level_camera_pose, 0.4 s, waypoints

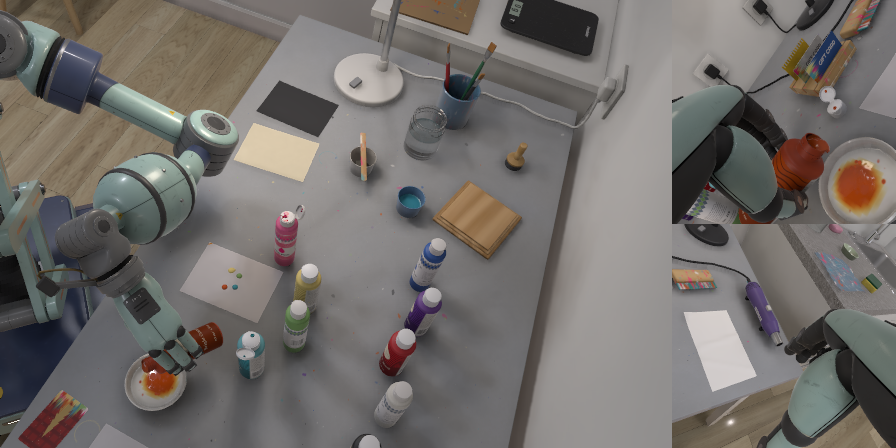R -462 685 156, 0 100 0, 35 0 -94, 96, tips 15 -12 123, 21 106 124, 4 106 125, -13 107 122. L -148 853 308, 25 97 -3, -62 18 76, 35, tips 16 -20 124, 21 -70 125, 4 -70 125, -12 -65 121. Camera 1722, 9 83 54, 99 -11 0
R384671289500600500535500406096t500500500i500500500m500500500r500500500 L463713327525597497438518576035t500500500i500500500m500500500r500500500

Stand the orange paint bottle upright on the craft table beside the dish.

L463710328501598480434516574020t501483496i500511497m500504498r500502500
